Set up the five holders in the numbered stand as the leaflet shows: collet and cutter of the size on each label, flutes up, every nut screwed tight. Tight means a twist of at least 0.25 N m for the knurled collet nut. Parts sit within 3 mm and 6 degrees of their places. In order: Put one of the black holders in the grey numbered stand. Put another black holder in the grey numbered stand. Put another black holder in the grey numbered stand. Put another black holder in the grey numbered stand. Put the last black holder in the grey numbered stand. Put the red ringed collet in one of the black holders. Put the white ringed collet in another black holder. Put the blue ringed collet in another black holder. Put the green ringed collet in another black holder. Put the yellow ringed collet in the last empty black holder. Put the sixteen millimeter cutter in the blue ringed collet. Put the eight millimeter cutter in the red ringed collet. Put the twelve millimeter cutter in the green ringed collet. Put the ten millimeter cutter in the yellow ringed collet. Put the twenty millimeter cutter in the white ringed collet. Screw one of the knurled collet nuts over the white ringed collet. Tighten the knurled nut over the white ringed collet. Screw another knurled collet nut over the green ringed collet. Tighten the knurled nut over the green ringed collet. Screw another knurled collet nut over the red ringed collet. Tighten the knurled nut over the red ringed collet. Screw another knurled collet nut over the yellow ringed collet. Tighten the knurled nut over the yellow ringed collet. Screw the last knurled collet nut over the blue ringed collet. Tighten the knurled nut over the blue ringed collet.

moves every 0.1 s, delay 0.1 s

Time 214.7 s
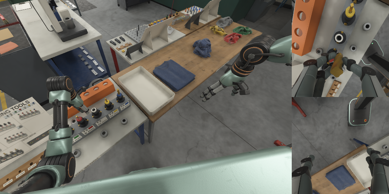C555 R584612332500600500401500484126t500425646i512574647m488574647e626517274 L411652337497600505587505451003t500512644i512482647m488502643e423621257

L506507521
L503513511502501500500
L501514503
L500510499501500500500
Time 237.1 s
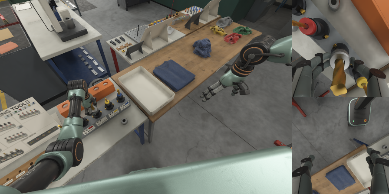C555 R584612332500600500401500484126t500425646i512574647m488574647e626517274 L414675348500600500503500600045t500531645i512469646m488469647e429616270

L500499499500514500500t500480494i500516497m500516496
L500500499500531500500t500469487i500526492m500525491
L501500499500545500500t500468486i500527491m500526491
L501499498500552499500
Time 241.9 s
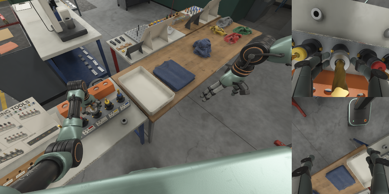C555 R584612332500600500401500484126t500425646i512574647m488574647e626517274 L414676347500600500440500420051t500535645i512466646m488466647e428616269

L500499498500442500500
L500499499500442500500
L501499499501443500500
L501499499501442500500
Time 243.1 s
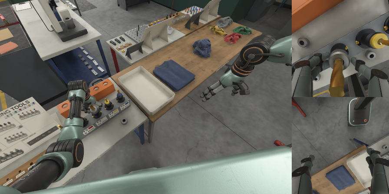C555 R584612332500600500401500484126t500425646i512574647m488574647e626517274 L414676348500600500593500536051t500535645i512466646m488466647e429616269

L499499500500443500500
L499499499500443500500
L498499499500443500500t500496500i500504500m500504500
L498499499500449500500i500505500m500505500
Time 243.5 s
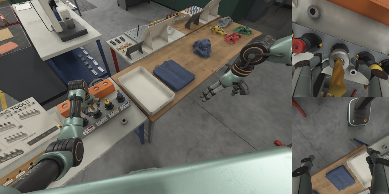C555 R584612332500600500401500484126t500425646i512574647m488574647e626517274 L414676348500600500546500589051t500535645i512466646m488466647e429616270

L499499499500460500500t500496500m500505500
L500499499500476500500t500496500i500499500m500505500
L500499499500493500500t500495499i500504499m500504499
L500499499500514500500t500482495i500515497m500514497
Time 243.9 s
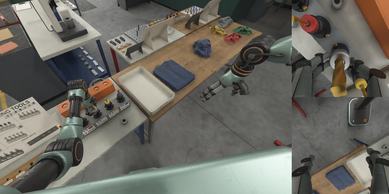C555 R584612332500600500401500484126t500425646i512574647m488574647e626517274 L414676348500600499500501600044t500531645i512469647m488470647e429615270

L500500499500531500500t500470488i500525492m500524492
L500499499501545500500t500467486i500528491m500527491
L500499498501553500500t500467486i500528491m500527491
L500499498500557500500t500469487i500527491
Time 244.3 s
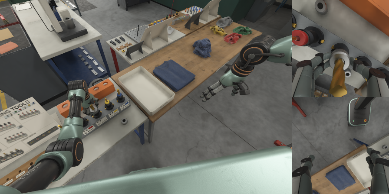C555 R584612332500600500401500484126t500425646i512574647m488574647e626517274 L414676348500600500546500589040t500528645i512471646m488472646e429615270

L500499499500557500500i500526492m500526492
L500499499500557500500t500470488m500525492
L500499498501558499500i500525492
L500499499500557499500m500524492
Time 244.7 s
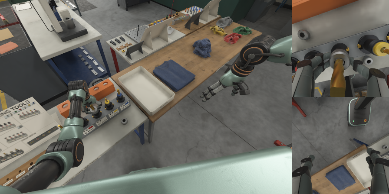C555 R584612332500600500401500484126t500425646i512574647m488574647e626517274 L414676348499600500597501526040t500528645i512471646m488472646e429616269

L500499499500557500500t500471488
L500499499500558500500
L500499499500556499500
L500499499500558499500
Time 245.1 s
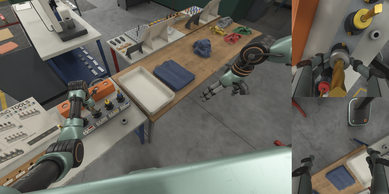C555 R584612332500600500401500484126t500425646i512574647m488574647e626517274 L414676347499600500585501447040t500529644i512471646m488472646e429616269

L500499499500558499500
L501499498500557500500
L501499498500557500500
L501499499500558500500
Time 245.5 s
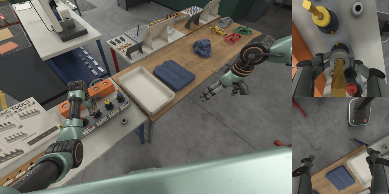C555 R584612332500600500401500484126t500425646i512574647m488574647e626517274 L414676347499600501508501400040t500529644i512471646m488472646e429616268

L500499499499557499500
L501499499499557499500
L501499499500558500500
L501499499500558500500
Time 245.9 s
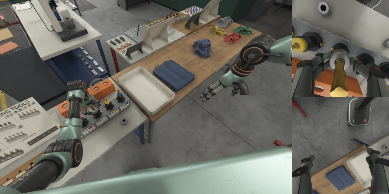C555 R584612332500600500401500484126t500425646i512574647m488574647e626517274 L414676347500600500441500419040t500529645i512471646m488472646e429616269

L501499498500559500500
L501499498500557500500
L501499499500558500500
L501499499499557500500
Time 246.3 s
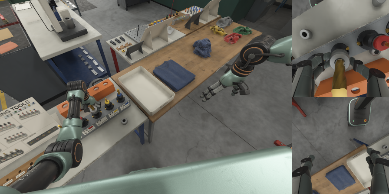C555 R584612332500600500401500484126t500425646i512574647m488574647e626517274 L414676348501600500400501500040t500529645i512471646m488472646e428616269

L501499499500557500500
L501499498500557500500
L501499498500557501500t500477493i500519495m500518495
L500499499500550501500t500492498i500507499m500506499
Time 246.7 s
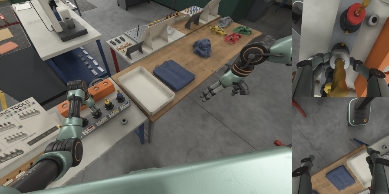C555 R584612332500600500401500484126t500425646i512574647m488574647e626517274 L414676348500600500431500573040t500529645i512471646m488472646e429615269

L500499498500541500500t500501500i500499500m500499500
L500499499500524500500t500502500i500498500m500498500
Lt500502500i500497500m500497500
Lt500502500i500497500m500497500
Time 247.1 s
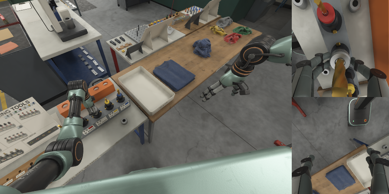C555 R584612332500600500401500484126t500425646i512574647m488574647e626517274 L414676348500600499464501593045t500532645i512469646m488470647e429615270

hold
L499499498500498500500i500499500m500498500
L499499498500485500500t500501500m500498500
L499499498501469500500t500501500
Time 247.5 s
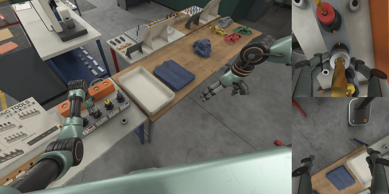C555 R584612332500600500401500484126t500425646i512574647m488574647e626517274 L414676348500600499457501590049t500533645i512467646m488467647e429615270

L499499498501455500500t500502500
L498499498500446500500i500499500
L498499498500443500500
L499499498500442500500
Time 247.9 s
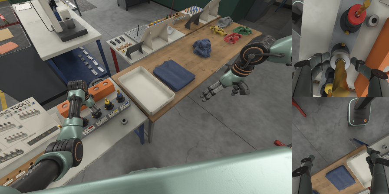C555 R584612332500600500401500484126t500425646i512574647m488574647e626517274 L414676348500600500412500548051t500535645i512467646m488466647e429616269

L500500498500444500500
L500499498500442500500
L500499498500443500500
L500499498501443500500
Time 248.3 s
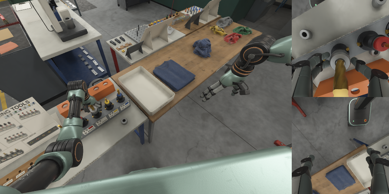C555 R584612332500600500401500484126t500425646i512574647m488574647e626517274 L414676347500600500405500469052t500535645i512466646m488466647e429616269

L500500498501443500500
L500499498500442499500
L500499498500442499500
L500499498500442500500
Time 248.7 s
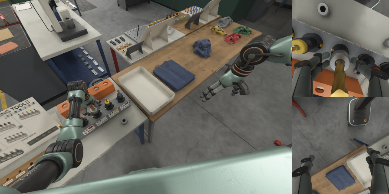C555 R584612332500600500401500484126t500425646i512574647m488574647e626517274 L414676347500600500458500409052t500535645i512466646m488466647e429616269

L500500499500443500500
L500499499500443500500
L500499499500443500500
L501499499500442500500
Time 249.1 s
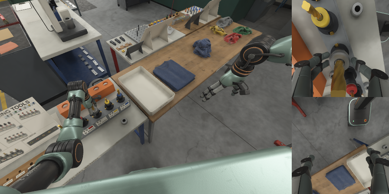C555 R584612332500600500401500484126t500425646i512574647m488574647e626517274 L414676347500600500538500408052t500535645i512466646m488466647e429616269

L500499499500442500500
L500499500501444500500
L500499500500444500500
L500499499500442500500
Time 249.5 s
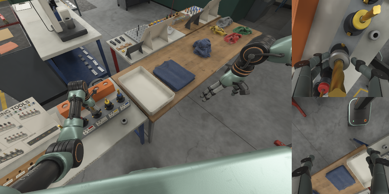C555 R584612332500600500401500484126t500425646i512574647m488574647e626517274 L414676347500600500594500465052t500535645i512466646m488466647e429616269

L499499499500442500500
L499500499500443500500
L499499500500442500500
L499499500500443500500
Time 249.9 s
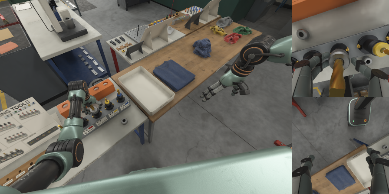C555 R584612332500600500401500484126t500425646i512574647m488574647e626517274 L414676348500600500589500546052t500535645i512466646m488466647e429616269

L499499500500442500500
L498499499500444500500t500496500i500504500m500504500
L498499499500449501500i500505500m500505500
L499499499500460500500t500496500m500505500
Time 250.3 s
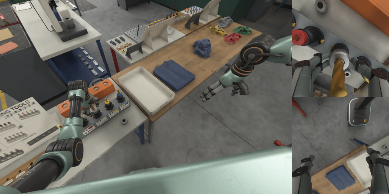C555 R584612332500600500401500484126t500425646i512574647m488574647e626517274 L414676348500600500529500596049t500533645i512467646m488468647e429616270

L500499499500476500500t500496500i500505500m500505500
L499499499500494500500t500496500i500499500m500501500
L500499499500514500500t500489498i500509498m500509498
L500499499500531500500t500476492i500519495m500519494
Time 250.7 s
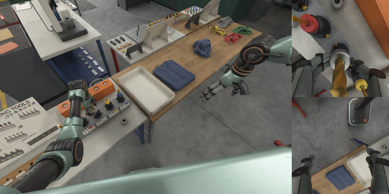C555 R584612332500600500401500484126t500425646i512574647m488574647e626517274 L414676348500600499508501600043t500530645i512469646m488470647e429615270

L500499499500544500500t500467485i500528490m500528490
L500499498500550500500t500468486i500527491m500527491
L500499498501554500500i500527491m500527491
L500498498501555500500t500469487
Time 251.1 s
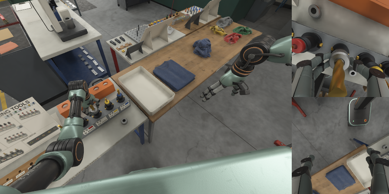C555 R584612332500600500401500484126t500425646i512574647m488574647e626517274 L414676348499600500569501572040t500528644i512471646m488471646e429616269

L500498498500554499500t500470488i500526492
L500499498500555500500
L500499499500555500500m500526492
L500498498500554500500t500471488
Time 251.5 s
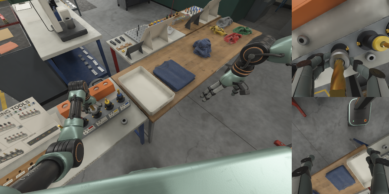C555 R584612332500600500401500484126t500425646i512574647m488574647e626517274 L414676347499600500599501513040t500528645i512471646m488471646e429616269

L500498498500555499500
L500499499500554499500
L500499499500554500500
L500498498500555500500
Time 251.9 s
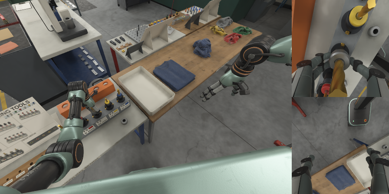C555 R584612332500600500401500484126t500425646i512574647m488574647e626517274 L414676347500600500579500439040t500528645i512471646m488471646e429616268

L500499499500555500500
L500499499500554499500
L500498499500555499500
L500499499500554500500t500471489i500525493m500525492
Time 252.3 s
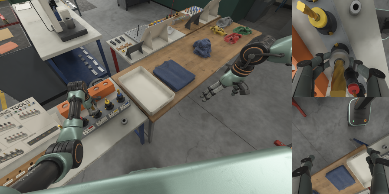C555 R584612332500600500401500484126t500425646i512574647m488574647e626517274 L414676347500600501504501400040t500528645i512471646m488472646e429616268

L501499499500555500500
L501499499499554500500
L500499499499554500500
L500499499500554500500
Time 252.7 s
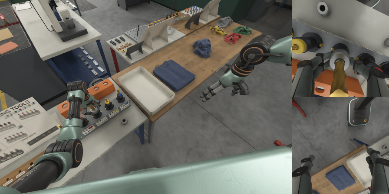C555 R584612332500600500401500484126t500425646i512574647m488574647e626517274 L414676347500600500432500427040t500529645i512471646m488472646e429616269

L500499498500554500500t500472489i500523493m500523493
L501499499500556500500
L501499499500555500500t500473490
L501499499500554500500
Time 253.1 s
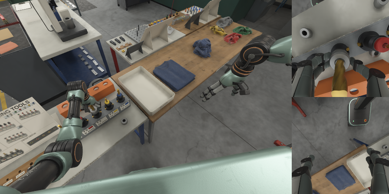C555 R584612332500600500401500484126t500425646i512574647m488574647e626517274 L414677348501600500401501485040t500529645i512471646m488472646e428616269

L500499499500549501500
L500499499500542501500
L500499499500536500500
L500499499500532500500
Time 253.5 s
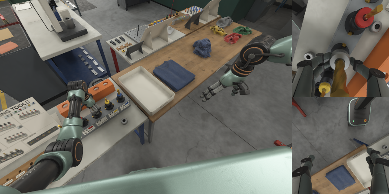C555 R584612332500600500401500484126t500425646i512574647m488574647e626517274 L414677348500600500416500554040t500529645i512471646m488472646e428615269

L500499498500526500500
L500499498500520500500
L500499498500512500500
hold
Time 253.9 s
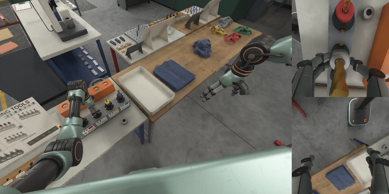C555 R584612332500600500401500484126t500425646i512574647m488574647e626517274 L414677348500600499434501575040t500529645i512471646m488472646e429615269

hold
Lt500479493i500517495m500517495
L500498498t500493498i500506499m500506499
Lt500501500i500499500m500499500
Lt500502500i500498500m500498500
Lt500502500i500497500m500496500
Lt500503500i500496500m500496500
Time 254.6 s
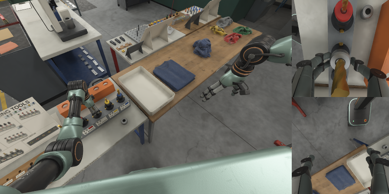C555 R584612332500600500401500484126t500425646i512574647m488574647e626517274 L414676348500600499435501576046t500533645i512469646m488470647e429615270

Lt500503500i500496500m500495500
Lt500503500
Lm500498500
hold
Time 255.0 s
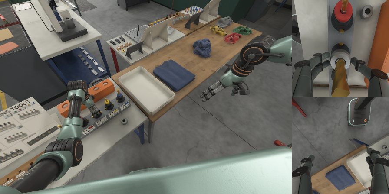C555 R584612332500600500401500484126t500425646i512574647m488574647e626517274 L414676348500600499436501577054t500536645i512465646m488465646e428615270

hold
L499498499
L499497499t500502500i500498500m500498500
L499490499
L499482498i500498500m500498500
L499475496500495500500
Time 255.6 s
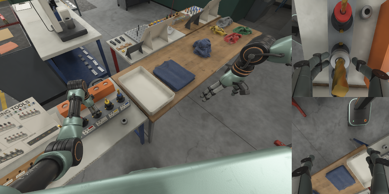C555 R584612332500600500401500484126t500425646i512574647m488574647e626517274 L414675348500600499436501577056t500537645i512464646m488464646e428615270

L498471491500489500500
L496476481500482500500
L494484470500478500500
L492490460500474500500
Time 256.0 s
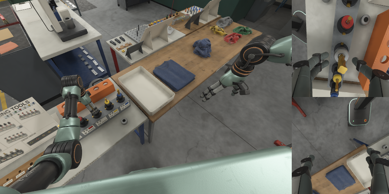C555 R584612332500600500401500484126t500425646i512574647m488574647e626517274 L413664344500600500425500567057t500538645i512463646m488464646e427617266

L490492454500471500500
L487500452499469500500
L485509456499469499500
L484521464500470499500
